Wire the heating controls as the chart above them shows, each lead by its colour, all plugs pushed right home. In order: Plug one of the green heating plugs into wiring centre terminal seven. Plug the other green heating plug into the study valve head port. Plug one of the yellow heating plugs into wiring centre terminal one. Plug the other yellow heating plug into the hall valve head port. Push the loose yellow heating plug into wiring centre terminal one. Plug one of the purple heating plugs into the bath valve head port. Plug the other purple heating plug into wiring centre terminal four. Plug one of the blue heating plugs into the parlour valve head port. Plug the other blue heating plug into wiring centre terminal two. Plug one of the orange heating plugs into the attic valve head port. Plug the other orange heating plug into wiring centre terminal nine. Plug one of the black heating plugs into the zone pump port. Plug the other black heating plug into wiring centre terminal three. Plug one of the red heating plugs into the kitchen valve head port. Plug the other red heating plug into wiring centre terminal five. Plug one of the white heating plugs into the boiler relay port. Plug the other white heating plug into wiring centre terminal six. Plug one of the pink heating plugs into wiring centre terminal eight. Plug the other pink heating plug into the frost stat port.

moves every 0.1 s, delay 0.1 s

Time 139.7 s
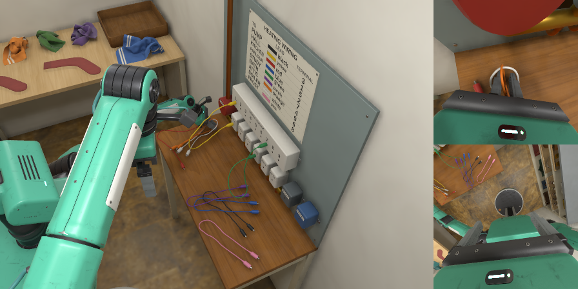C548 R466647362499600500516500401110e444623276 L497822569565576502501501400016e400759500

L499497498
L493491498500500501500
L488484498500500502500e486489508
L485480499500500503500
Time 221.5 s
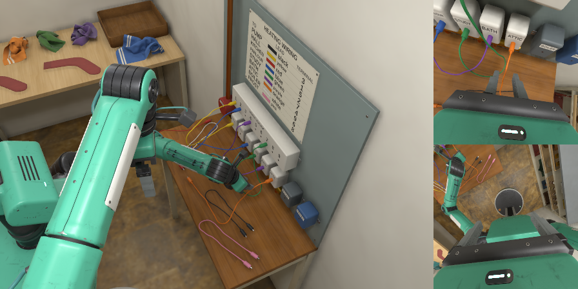C548 R466647362499600500516500401110e444623277 L525780449552579533554499416030e428765487

L452494486500484500500
L457498495501482501500e497507497
L464503504501481501500e496502500
L472506511500481500500e498483512
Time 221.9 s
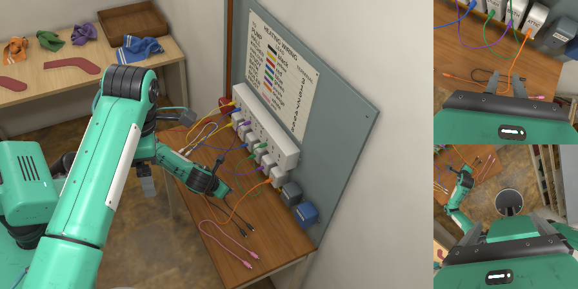C548 R466647362499600500516500401110e444623277 L508778444545578542569499428030e426768486

L476507516500480500500e501462523
L477506518500480500500e503452525
L476507518500480501500e502455521
L476507517500481501500e501462516
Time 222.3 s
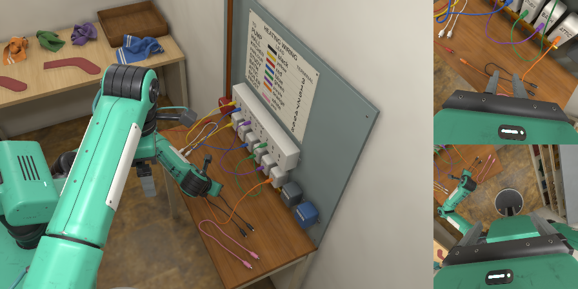C548 R466647362499600500516500401110e444623277 L496782451530578554588499453030e426751496

L477507517500481500500e499467513
L478508517500481500500e498473510
L479511517500480500500e496481508
L480514517499480500500e494490505
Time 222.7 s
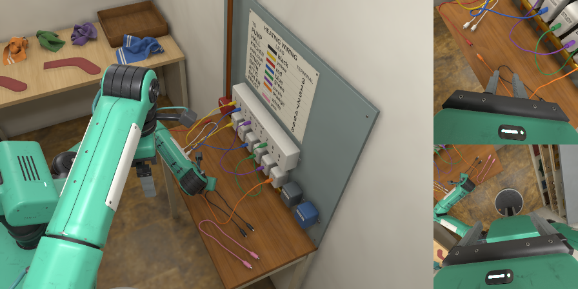C548 R466647362499600500516500401110e444623277 L488786458516578560597499475030e425741500

L483518518499481500500e492499503
L485522518500481501500e492505502
L487526519500481501500
L488528519500481500500
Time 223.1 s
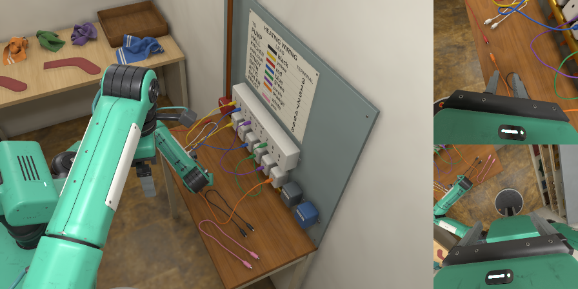C548 R466647362499600500516500401110e444622277 L480795467496579561600500507030e421741502

L489529518500481500500
L489528517500481500500
L490526516500481500500
L491525515500482499500
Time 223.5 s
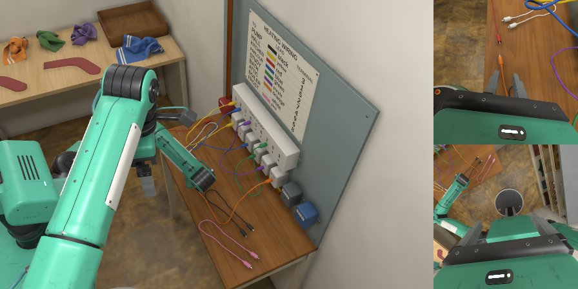C548 R466647362499600500516500401110e444622276 L476807475479579557594500535030e418745501

L493521511500484499500
L493517508500486500500
L496509504500492500500e502501499
L498502501
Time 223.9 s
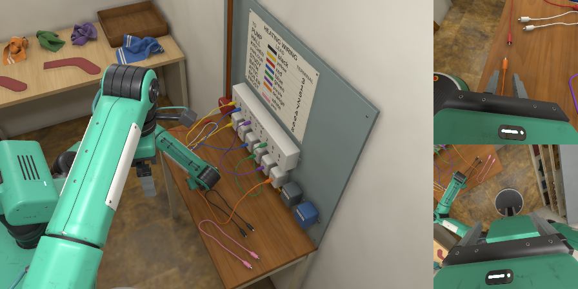C548 R466647362499600500516500401110e444622276 L473816480466579551584500555030e417748501

hold
hold
hold
hold
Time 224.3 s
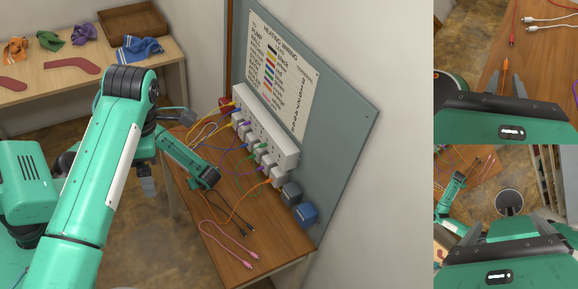C548 R466647362499600500516500401110e444622276 L473816480466579551584500555030e417747501

L493505507500499500497
L488512515500498500500
L486516516500498500500
L489516513
